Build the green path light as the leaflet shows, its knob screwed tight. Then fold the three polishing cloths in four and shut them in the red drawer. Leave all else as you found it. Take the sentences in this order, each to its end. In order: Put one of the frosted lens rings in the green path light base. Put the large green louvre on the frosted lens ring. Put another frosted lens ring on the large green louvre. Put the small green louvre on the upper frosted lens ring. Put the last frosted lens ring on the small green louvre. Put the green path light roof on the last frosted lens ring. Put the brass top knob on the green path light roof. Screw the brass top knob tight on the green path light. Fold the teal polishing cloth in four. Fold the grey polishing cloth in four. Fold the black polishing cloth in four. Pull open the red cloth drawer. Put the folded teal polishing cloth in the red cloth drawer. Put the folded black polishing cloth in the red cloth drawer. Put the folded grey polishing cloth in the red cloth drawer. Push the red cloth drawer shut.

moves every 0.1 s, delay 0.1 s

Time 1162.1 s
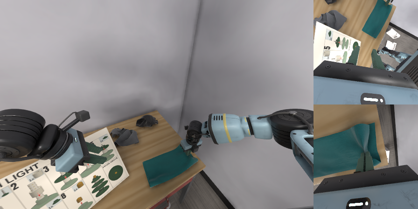C534 R545655336500600500594500535002e601558300 L451586297537588531564500423036e361528249 E494534

R501510500
R501509501
R501509500
R501509500500500499518
R504506501
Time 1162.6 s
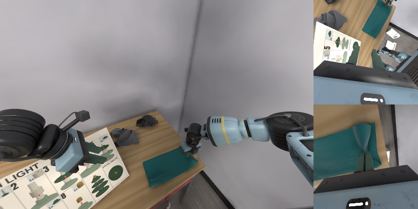C534 R546660336500600500594500535005e600561300 L451586297537588531564500423036e361528249 E494534

R508502503500500500535
R511500504
R510498504500500500516
R508495503
R506493503
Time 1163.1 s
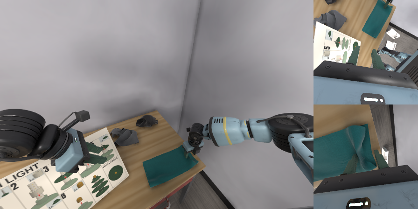C534 R550659337500600500594500535050e602561299 L451586297537588531564500423036e361528249 E494534

R503495501
hold
hold
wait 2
R493495498500501500486
R486491495500501501473
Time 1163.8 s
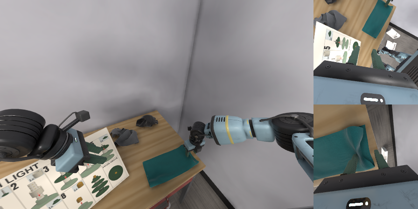C534 R551658338500600500594500535049e603560299 L451586297537588531564500423036e361528249 E494534

R483494494e492495505
R484500494
R490505497
R497508499
R500509500
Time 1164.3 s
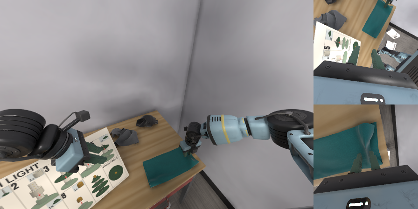C534 R544657335500600500594500534023e599560301 L451587298537588531564500423036e361528249 E494534

R500508500
R500506500
R500502500
hold
hold
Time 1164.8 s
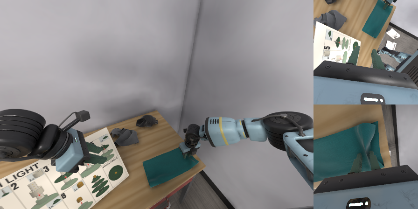C534 R544660335500600500594500534023e599561301 L451586298537588531564500423036e361528249 E494534

hold
R500501500
R500503500
R500505500
R500505500500499499500
R500505500
R499505500
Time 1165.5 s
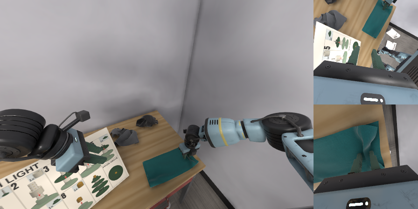C534 R544662335500600500594500535023e598563301 L451586298537588531564500423036e361528249 E494534

R499505500
R500500500
hold
hold
hold
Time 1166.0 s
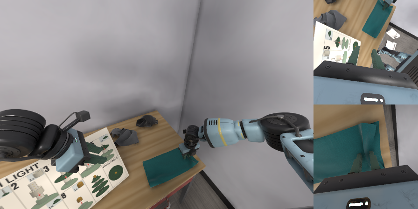C534 R544662335500600500594500535023e597563301 L451587297537588531564500423036e361528249 E494534

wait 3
R500501500
R500501500500500500505
R501502500
R502502500500500500505
R504501501
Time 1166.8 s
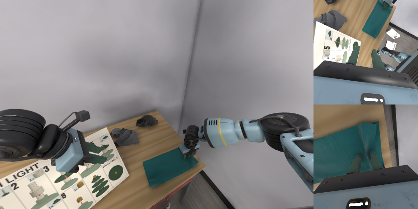C534 R544662336500600500594500535032e598563301 L451586298537588531564500423036e361528249 E494534

R504502501499500500505
R504502501
R504501501500500500506
R504502501
R504502501500500500505
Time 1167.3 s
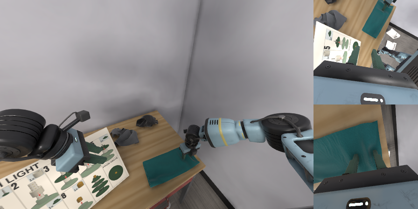C534 R546662336500600500594500535043e599563301 L451587298537588531564500423036e361528249 E494534

R504501501
R504502501
R503502501
hold
hold
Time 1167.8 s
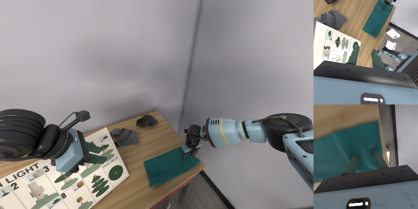C534 R546662336500600500594500535048e599563301 L451586298537588531564500423036e361528249 E494534

hold
R502501500499501502500
R502500500499501504500
R502501500498500504500
R501501500498500504500
R501501500498500504500
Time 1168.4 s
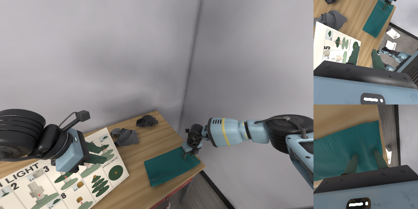C534 R547662337495600498594506535048e601563299 L451586298537588531564500423036e361528249 E494534

R501501501499500504500
R503501501
R506501502
R507502502
R507502502
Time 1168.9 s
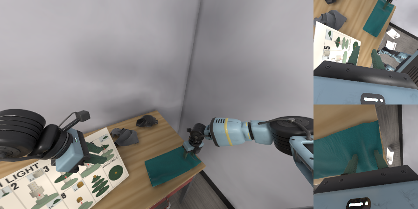C534 R548661337491600497593509535048e603564298 L451586298537588531564500423036e361528249 E494534

R507502502
R507501502
R507502501
R506502502
R506501502
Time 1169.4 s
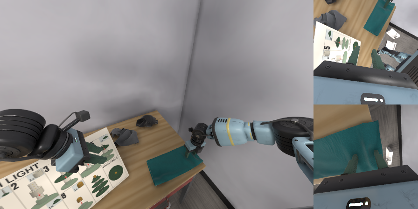C534 R551661338491600497593509535048e604564297 L451586298537588531564500423036e361528249 E494534

R506502502
R504502501
hold
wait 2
R502502500500500499500
R502502500501500497500
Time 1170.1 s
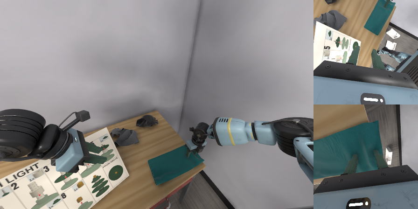C534 R552661339491600497593509535048e605564297 L451586298537588531564500423036e361528249 E494534

R501502499501500496500
R500501499501500496500
R500501500501500496500
R500501500501500496500
R500500500502500496500
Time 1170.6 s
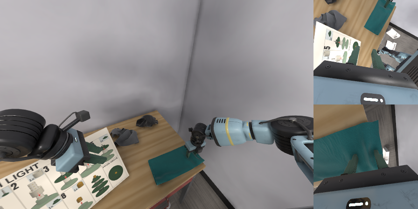C534 R553662339499600499594501535048e602563299 L451586298537588531564500423036e361528249 E494534

R500500500502500496500
R500500500501500496500
R499500500501500496500
R500500500502500496500
R500500500502500496500
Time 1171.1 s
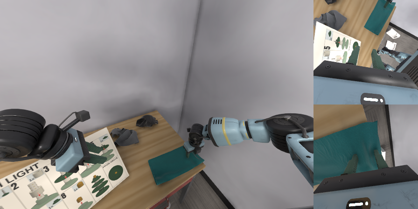C534 R553662339506600502593493535048e600562300 L451586298537588531564500423036e361528249 E494534

R500501500502500495500
R501501500501500496500
R503502501
R504502502500500499500
R506501502
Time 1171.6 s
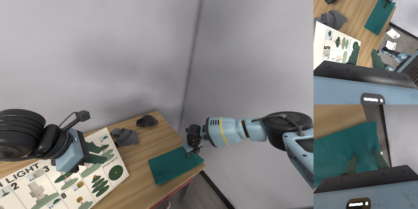C534 R553661339512599504593488535048e599561301 L451587298537588531564500423036e361528249 E494534

R507501502
R506500502
R505500502
R505500502
R505500502
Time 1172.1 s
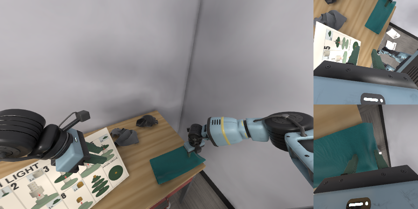C534 R556661340512599504593487535048e600561300 L451586297537588531564500423036e361528249 E494534

R505500502
R504500502
hold
R501501500
hold
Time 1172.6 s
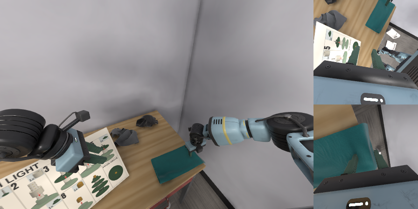C534 R558661340512599504593487535048e601561300 L451586298537588531564500423036e361528249 E494534

hold
R501497500500500500503
R502493501500500500504
R502491501
R502492501500500501500
R503496502500501507500
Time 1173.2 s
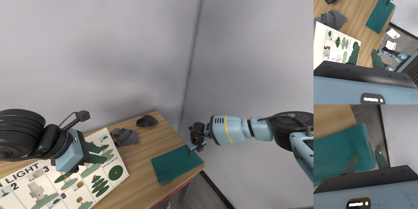C534 R558658341512599504593487535052e603559299 L451586298537588531564500423036e361528249 E494534

R504499503501501513504
R506500503501501516500
R506500503501500517500
R505500504501500518500
R505500504501501518504
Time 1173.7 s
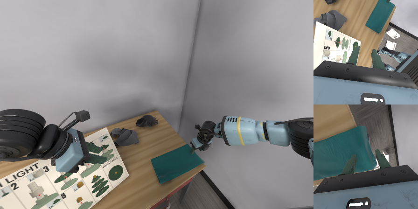C534 R561657342486599506593511534056e614562290 L451586298537588531564500423036e361528249 E494534

R506499504501501517500
R506499503500501517500
R504501502500502517500
R503504502501503517500
R503505501500504517500
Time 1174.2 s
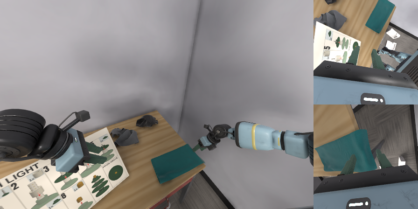C534 R563657344455589508586541531060e621569282 L451586298537588531564500423036e361528249 E494534

R503505501500504517500
R503504501500504518500
R503504501500504518500
R503504501500504517500
R503504501500504517500
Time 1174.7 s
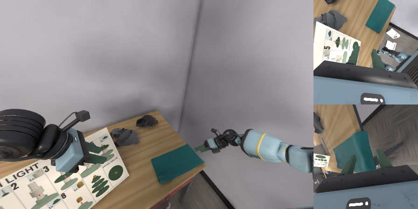C534 R565660345429570512570567525060e622580276 L451586298537588531564500423036e361528249 E494534

R502505500499504517500
R499506499497503517500
R498506500496503517500
R499506500495503517500
R499506500495503517500
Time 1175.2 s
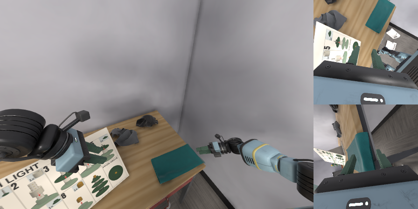C534 R566662345412544515547587517060e613593276 L451586298537588531564500423036e361528249 E494534

R499505500496503516500
R499503499498502510500
R500501500
hold
hold
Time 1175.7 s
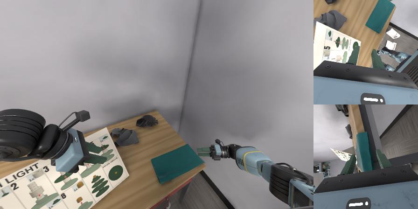C534 R565664345405528517530595511060e605599278 L451586298537588531564500423036e361528249 E494534

R498503499
R495504497499499500500
R492504495
R490501495
R489500494
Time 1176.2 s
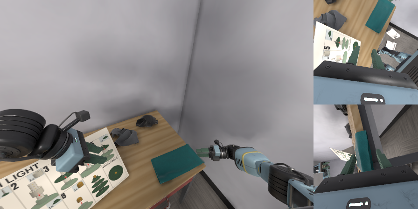C534 R563666343405528515530595511060e606600277 L451586298537588531564500423036e361528249 E494534

R490499494
R494498496
R498495499
R499494500
R501494501500500500496
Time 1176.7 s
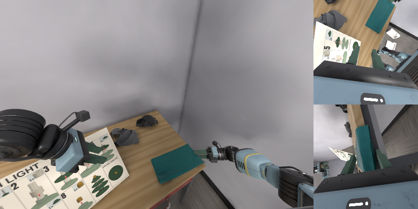C534 R559664342405528515530595511060e610598274 L451586298537588531564500423036e361528249 E494534

R502495501
R503496502500500500496
R504497502
R504498502500500500496
R504498502
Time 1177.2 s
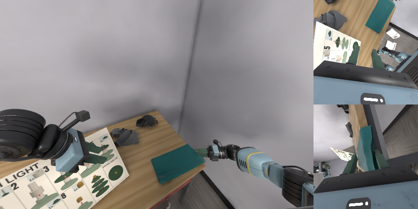C534 R561662342405528515530595511048e611597274 L451586298537588531564500423036e361528249 E494534

R504497502500500500496
R504496502
R504496502500500500496
R503496502
R503496502500500500496
